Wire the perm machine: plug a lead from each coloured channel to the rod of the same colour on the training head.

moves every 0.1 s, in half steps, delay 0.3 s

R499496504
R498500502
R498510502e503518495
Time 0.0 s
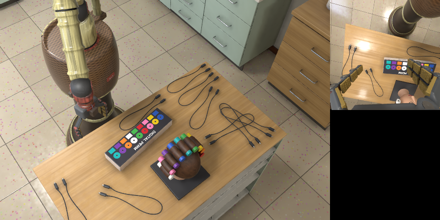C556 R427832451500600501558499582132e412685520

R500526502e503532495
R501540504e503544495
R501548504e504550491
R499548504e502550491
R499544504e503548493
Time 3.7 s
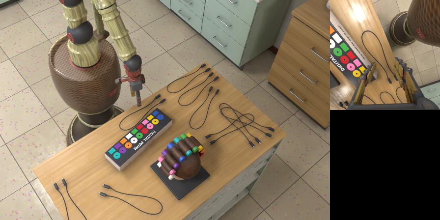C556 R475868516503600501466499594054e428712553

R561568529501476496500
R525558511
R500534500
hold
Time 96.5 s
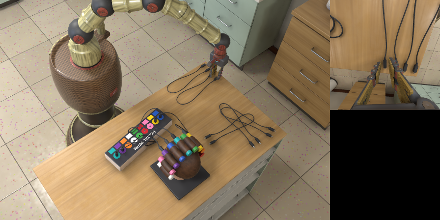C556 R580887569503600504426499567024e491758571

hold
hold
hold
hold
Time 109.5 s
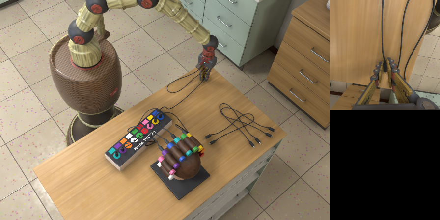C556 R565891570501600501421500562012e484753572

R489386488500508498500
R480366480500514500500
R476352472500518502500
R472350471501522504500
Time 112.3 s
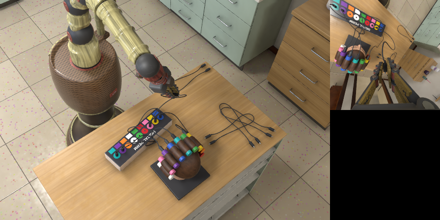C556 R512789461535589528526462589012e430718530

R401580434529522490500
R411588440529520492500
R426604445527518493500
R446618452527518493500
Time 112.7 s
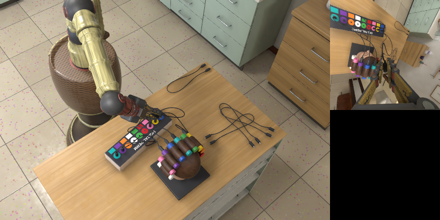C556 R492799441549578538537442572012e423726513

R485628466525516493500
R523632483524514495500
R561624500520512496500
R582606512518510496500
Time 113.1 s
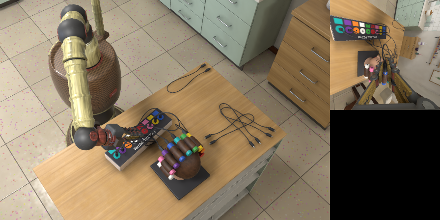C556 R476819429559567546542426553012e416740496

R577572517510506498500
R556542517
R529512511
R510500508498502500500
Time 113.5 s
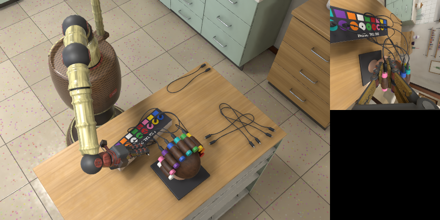C556 R485845427565557551543418537012e420758484

hold
R500496502
hold
hold
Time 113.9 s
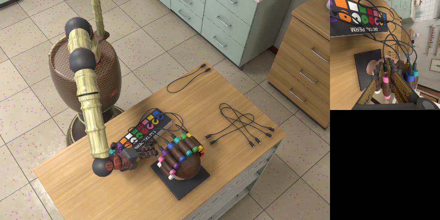C556 R493851428566556550543417535012e424761484

hold
R501496506
R502496508
hold
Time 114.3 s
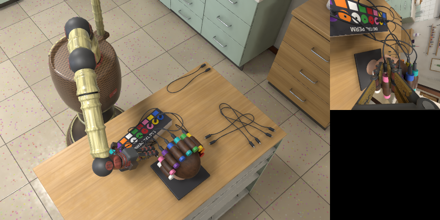C556 R493851428566556550543417535012e424761484

hold
hold
R505494503502496502500
R507492503502494502500
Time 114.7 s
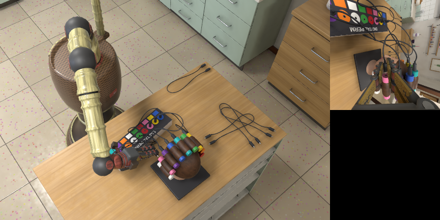C556 R493851429566556550543417536012e424761484

R508494498502494502500
R506496499
R505496497
R507494495
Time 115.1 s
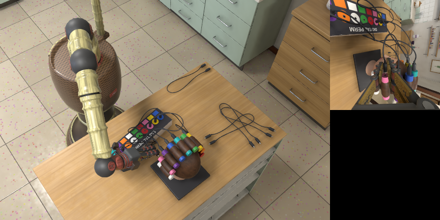C556 R494850429564556553543417536012e425762483

R507494493
R511496492
R512496489
R512496489
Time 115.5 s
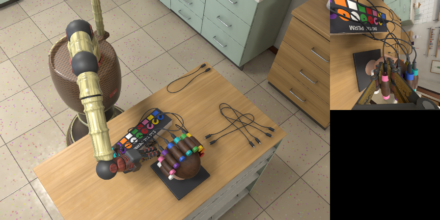C556 R495850427563556554543417535012e426764482

R512496489
hold
R502496502
R501494506498504498500
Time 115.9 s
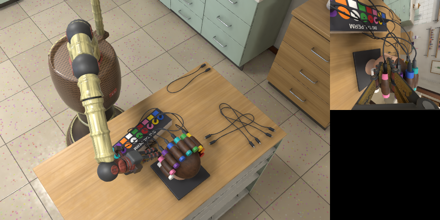C556 R496850426563556554543417535012e427767480

R499494506
hold
hold
R501494504
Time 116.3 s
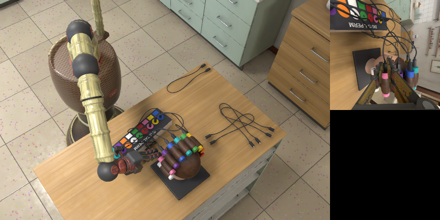C556 R497851426564556553543417535012e427767481

R501494504500500500510
R501494504500500500509
hold
hold
hold
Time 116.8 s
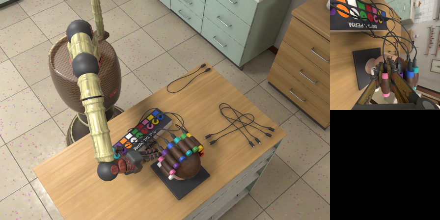C556 R497851426564556553543417535012e427766481

hold
R494492501
R471472498498498500500
R449444500494498501500
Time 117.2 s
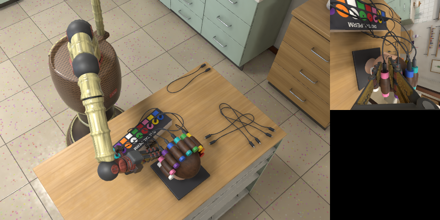C556 R497850426564556553543417535021e427766481

R456408523488494500500
R482386554480490504500
R517388584475488507500
R538406600473486507500
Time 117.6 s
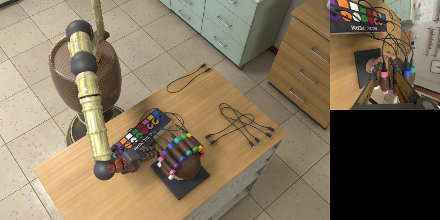C556 R493847425563556553543417536021e424762482

R551434614473482507500
R556452617471480510500
R559468623469480510500
R561474624467478511500
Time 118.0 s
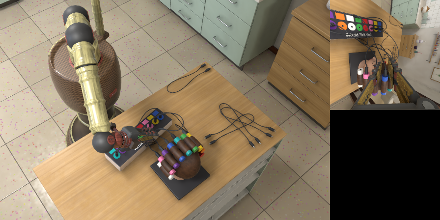C556 R493825439558566547543426552021e424739500

R560480627468474512500
R561482624468474512500
R561488624470472512500
R561490624470472514500
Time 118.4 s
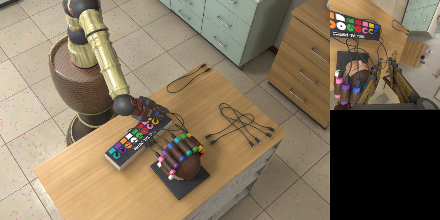C556 R505819463547579538538442572021e427723523

R563492624472470514500
R563494624472468514500
R561498622474468515500
R561498622476468515500
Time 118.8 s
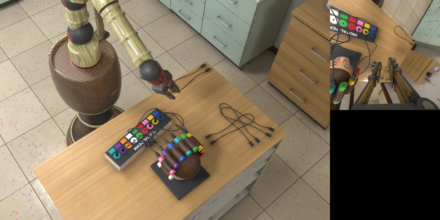C556 R516817485535589529529461587021e430716543

R561500622480466512500
R561504622482466512500
R561510621486466511500
R561516622488466511503
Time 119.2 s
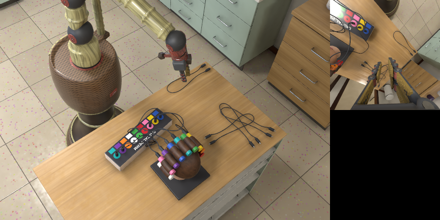C556 R531817513517597514509484598021e434713555

R561522621491466506500
R559528621495468503500
R556538617498470500500
R555548613502470498500
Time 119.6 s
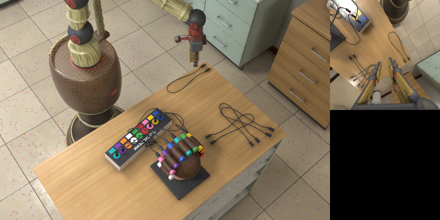C556 R544819538506600505486496599021e444716563

R551568604502470498500
R547584593502472498500
R537606574502474498500
R528618560501474496500
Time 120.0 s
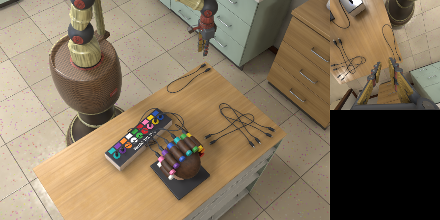C556 R556826559503600502467499594024e456721570

R521626547501476496500
R518628541501478496500
R512632530502482498500
R509628523502484498500
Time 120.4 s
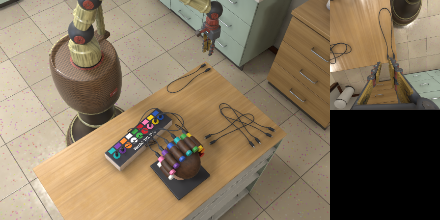C556 R566848579503600502447500585024e469731576

R502600510502490498500
R500564500
R497528495
hold
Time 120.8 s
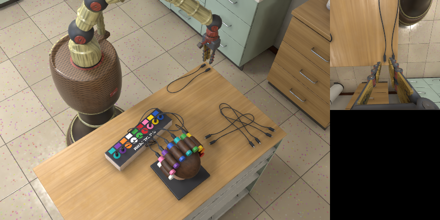C556 R570875586503600503436500576024e481744580

hold
hold
hold
hold
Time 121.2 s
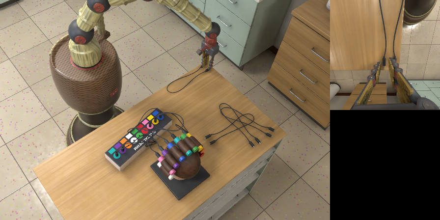C556 R570884586504600503434500575024e484749580

hold
R495496497
R495496495
hold
hold
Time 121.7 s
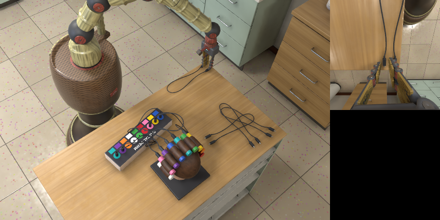C556 R570884586504600503434500575024e484749580

hold
R495504497500504500500
R493512493500508500500
R493518493
R495518497
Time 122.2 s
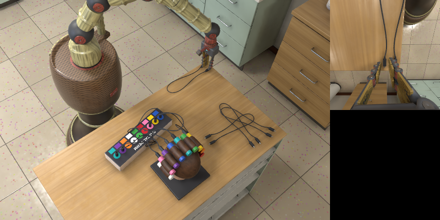C556 R570884586504600503434500576024e484749579

R498520500
R498520500500502498476
R498514500
R496506501500500500500
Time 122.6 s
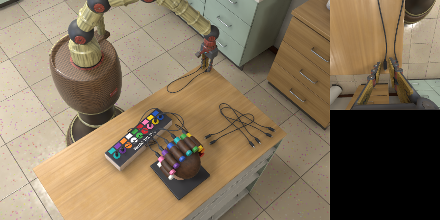C556 R569888585504600503437500578024e485751579

hold
hold
hold
hold
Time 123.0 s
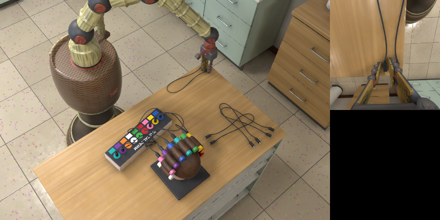C556 R569891585504600503438500578023e486753579

hold
hold
Re500514500
R496480499500502500500
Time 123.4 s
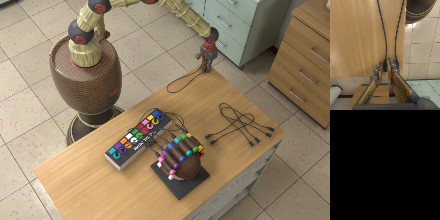C556 R569891585504600503437500578012e486753579

R493452497502504500500
R473426485509516502500
R436416466516532509500
R406422447524548516500
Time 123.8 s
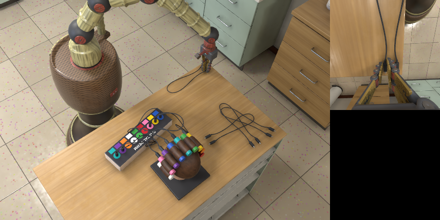C556 R569889585504600503438500579012e485753579

R390434438531560520500
R386450437536566526500
R388458439538572529500
R392462440542574528500
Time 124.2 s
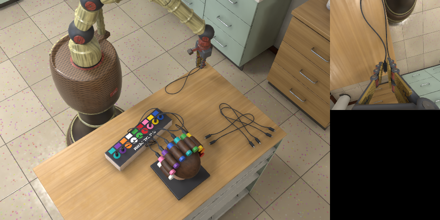C556 R559876579501599512455490589012e475740573

R397464441544578528500
R400468438548582527500
R406470437550584527500
R411476434554584524500
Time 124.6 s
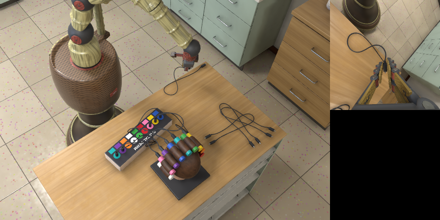C556 R534866566499591542512459590012e462732560

R417480433555586522500
R423482432557588519500
R427484429556588517500
R430488426558586513500
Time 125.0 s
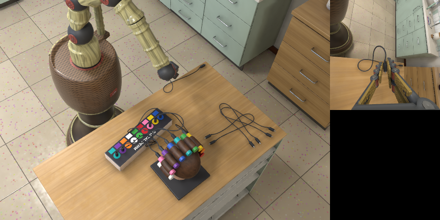C556 R516860553518572567563440548012e450729545

R433492421557588509500
R437494417558588507500
R438496412558588503500
R439500408557586499500
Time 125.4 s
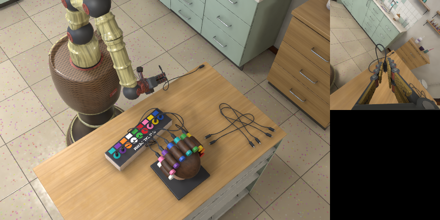C556 R502858539555547569578442478012e437731531

R440504402554586493500
R440506394549584490500
R439508388545580489500
R439512379538574486500
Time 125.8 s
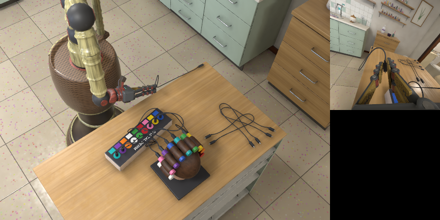C556 R490857520588525539546464419012e422737518

R440516373530568486500
R459528376522556486500
R488546386514540487500
R517554413508526490500
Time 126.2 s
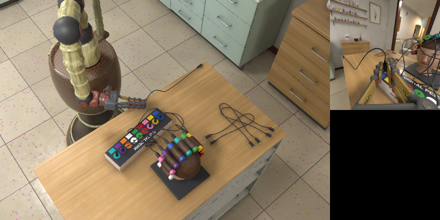C556 R477859497599512494495490401012e409745509

R535548448
R531528482
R516512499
hold
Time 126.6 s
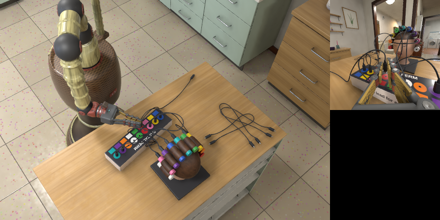C556 R476868476596505471471500404012e409759499

hold
hold
hold
hold
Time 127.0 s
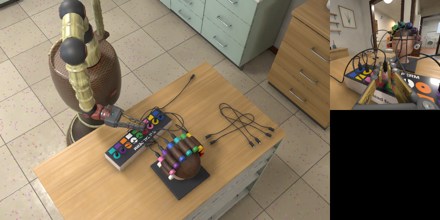C556 R479871475595506470470500405012e413763497

R501498504
R501498506
hold
hold
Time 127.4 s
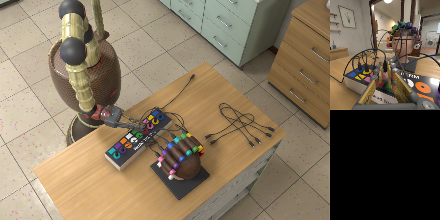C556 R479871475595506470470500405012e413763497

hold
R500500508
R500504512
R500508510
R499508504
R498508502
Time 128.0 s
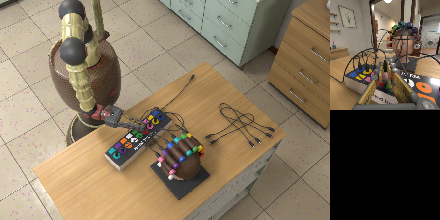C556 R479872475595506470470500405012e413763497

R498508502
R501508504
R501512504
R501512504
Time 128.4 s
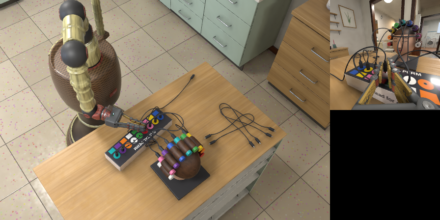C556 R479874476595506470470500405012e414765496

R501514504
R501512504
Re504508507
R501500504
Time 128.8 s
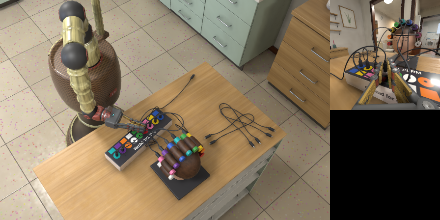C556 R479875476595505470470500405012e414768495

R501496504
hold
R501496504
hold
